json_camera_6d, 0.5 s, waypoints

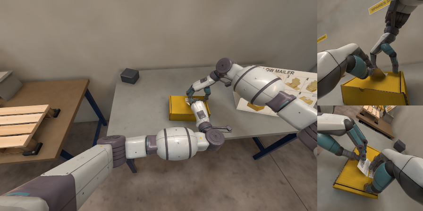R 256 -40 820, 8 69 72, -98 -6 17, 58, tips 21 18 153, 29 96 154, 6 97 154. L 215 -6 756, -1 -25 97, 41 88 23, 0, tips 22 -52 152, 30 -68 155, 6 -63 153. Base. Head 3 49. Camera 1497, 0 -65 -76
{"right": {"position": [0.256, -0.040, 0.820], "rotation": [-0.156, 0.725, -0.670, -0.984, -0.056, 0.168], "gripper": 0.058, "thumb": [0.021, 0.018, 0.153], "index": [0.029, 0.096, 0.154], "middle": [0.006, 0.097, 0.154]}, "left": {"position": [0.215, -0.006, 0.756], "rotation": [0.910, -0.404, -0.094, 0.415, 0.880, 0.230], "gripper": 0.000, "thumb": [0.022, -0.052, 0.152], "index": [0.030, -0.068, 0.155], "middle": [0.006, -0.063, 0.153]}, "base": [0.000, 0.000, 0.000], "head": [0.060, 0.859]}

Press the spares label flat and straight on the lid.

{"right": {"position": [0.259, -0.032, 0.827], "rotation": [-0.143, 0.720, -0.679, -0.983, -0.025, 0.180], "gripper": 0.065, "thumb": [0.021, 0.016, 0.153], "index": [0.032, 0.103, 0.155], "middle": [0.005, 0.101, 0.156]}, "left": {"position": [0.216, -0.008, 0.756], "rotation": [0.914, -0.397, -0.088, 0.406, 0.885, 0.229], "gripper": 0.021, "thumb": [0.021, -0.036, 0.152], "index": [0.030, -0.076, 0.154], "middle": [0.006, -0.079, 0.154]}, "base": [0.000, 0.000, 0.000], "head": [0.060, 0.859]}
